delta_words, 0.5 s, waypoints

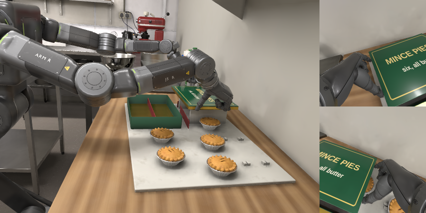R 212 279 829, -7 91 41, 99 0 17, 72, tips 14 -12 122, 15 106 124, 6 44 74, -10 41 65, -22 39 59. L 162 280 1121, 7 91 -42, -98 0 -18, 72, tips 14 13 123, 15 -104 124, 6 -44 75, -10 -40 66, -22 -39 60. Base. Camera 375, 2 33 95, 100 -7 0

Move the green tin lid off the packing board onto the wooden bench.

R left 68 up 4 near 54 tipaway 0 close 3t509503501i503500501r500500500l500500499 L left 67 up 4 near 60 tipaway 0 close 16t506498501i502509502m500500500r500500500l500500500 B500500500
